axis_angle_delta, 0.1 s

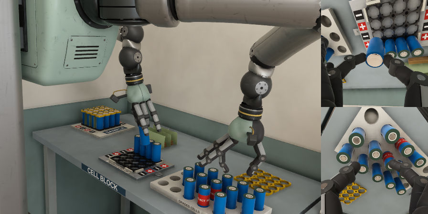R 402 -332 139, -2 8 -100, -64 76 7, 46, tips 0 -33 145, 23 103 129, 0 31 147, -23 103 129. L 422 53 165, 16 -14 -98, 36 93 -7, 25, tips 0 23 144, 23 -79 145, 0 -20 146, -23 -79 145. Base. Camera -371 -715 511, 73 64 -25, 67 -74 5

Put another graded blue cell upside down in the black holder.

right position: -0.2 -3.5 -2.3; rotation: -1.00 0.03 0.01 2.6; gripper: 4.7; thumb: 0.0 0.0 0.0; index: 0.0 0.0 0.0; middle: 0.0 0.0 0.0; ring: 0.0 0.0 0.0
left position: 0.3 -0.6 -2.9; rotation: 0.91 0.15 0.39 2.7; gripper: 1.0; thumb: 0.0 -2.4 -1.1; index: 0.0 0.0 0.0; middle: 0.0 3.8 -2.0; ring: 0.0 0.0 0.0
base: 0.0 0.0 0.0
